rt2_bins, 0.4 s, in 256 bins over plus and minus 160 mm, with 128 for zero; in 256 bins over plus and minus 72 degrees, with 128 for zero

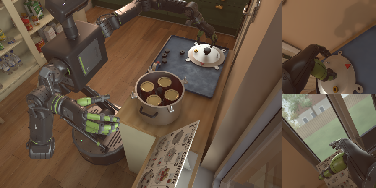R 477 -340 412, 69 68 -25, 72 -66 20, 96, tips 15 -12 123, 21 106 124, 4 106 125, -13 107 122, -28 104 102. L 597 457 144, 9 -1 -100, -100 -1 -9, 60, tips 15 -9 124, 23 -84 126, 6 -84 125, -10 -40 66, -22 -39 59. Base. Camera 737 -608 898, -32 56 -77, 89 45 -4

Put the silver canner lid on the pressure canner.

0 128 128 128 128 128 128 0 128 128 128 128 128 128 128 128 128 128 128 128 128 128 128 137 177 93 128 136 128 97 128 128 128 128 128 128 128 128 128 128 128 128 128 128 128 128 128 128
